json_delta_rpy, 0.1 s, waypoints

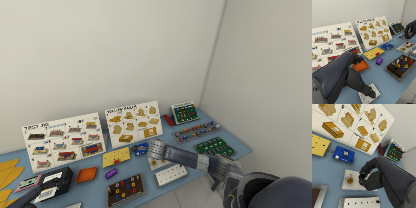R 477 -151 128, 0 0 -100, 94 -34 0, 9, tips 15 36 124, 24 60 125, 6 59 125, -10 42 57, -22 42 51. L 412 303 147, 0 -56 -83, -94 29 -19, 96, tips 15 12 123, 21 -106 124, 4 -106 125, -13 -107 122, -28 -104 102. Base. Camera 117 -30 715, 80 -30 -53, -35 -94 0

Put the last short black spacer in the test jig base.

{"right": {"position": {"x": -33.0, "y": 54.9, "z": 0.0}, "rotation": {"roll": 0.2, "pitch": 0.5, "yaw": 12.8}, "grip": 0.00, "thumb": {"thumb_x": 1.0, "thumb_y": 12.8, "thumb_z": -4.0}, "index": {"index_x": -1.4, "index_y": -7.1, "index_z": -2.2}, "middle": {"middle_x": -0.1, "middle_y": -5.9, "middle_z": -2.7}, "ring": {"ring_x": 0.6, "ring_y": -0.4, "ring_z": 0.2}, "little": {"little_x": 0.3, "little_y": 0.0, "little_z": -0.2}}, "left": {"position": {"x": 0.1, "y": 0.2, "z": -0.3}, "rotation": {"roll": 0.3, "pitch": -0.2, "yaw": 0.2}}, "base": {"forward": -0.3, "left": 0.3, "turn_left": 0.0}}
